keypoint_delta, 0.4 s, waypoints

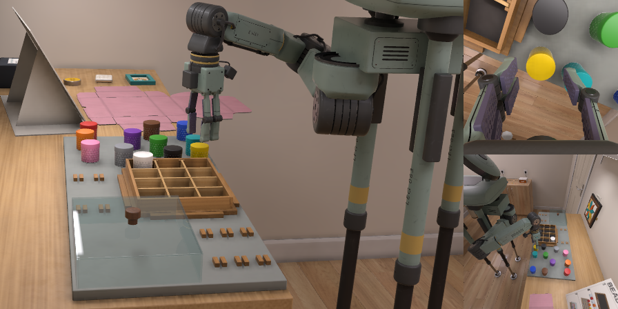R -41 477 1666, -1 100 0, -62 0 79, 56. Base. Camera 576, 2 30 95, 100 -6 0

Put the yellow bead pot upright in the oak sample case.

R500533499500500502501500502 B500500500
